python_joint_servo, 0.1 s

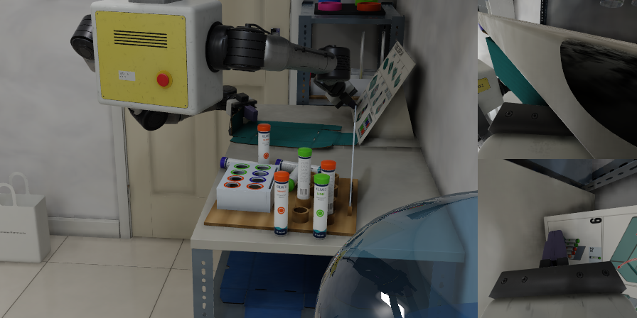R joints 75 27 -98 51 35 -50 18, 782 -339 903, 66 -37 -65, 30 -66 69, 0. L joints 38 0 -34 61 103 -95 92, 487 -73 907, -55 -83 -14, 83 -55 1, 0. Torso joints 361. Base. Camera -1527 -894 1528, 86 38 -34, 40 -92 0
right.servo_j([1.313, 0.470, -1.713, 0.885, 0.620, -0.881, 0.311])
right.gripper.move(0.000)
left.servo_j([0.662, 0.004, -0.594, 1.068, 1.792, -1.651, 1.610])
left.gripper.move(0.000)
torso.move(0.361)
base.move(0.000, 0.000, 0.000)

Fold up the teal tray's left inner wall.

right.servo_j([1.303, 0.472, -1.714, 0.852, 0.617, -0.844, 0.298])
right.gripper.move(0.005)
left.servo_j([0.624, 0.007, -0.600, 1.132, 1.780, -1.621, 1.642])
